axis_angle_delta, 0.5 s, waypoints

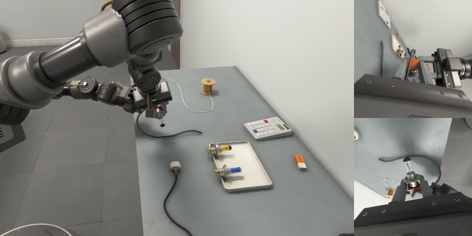R 489 -359 109, 45 16 -88, -70 67 -24, 33. L 503 -338 115, 11 -99 2, -56 -4 83, 30. Camera -148 -883 616, 69 48 -54, 58 -82 1

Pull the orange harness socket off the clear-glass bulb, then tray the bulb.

right position: 0.0 0.0 0.0; gripper: 2.7
left position: 0.5 0.6 0.3; rotation: 0.32 0.32 -0.89 0.1; gripper: 1.8
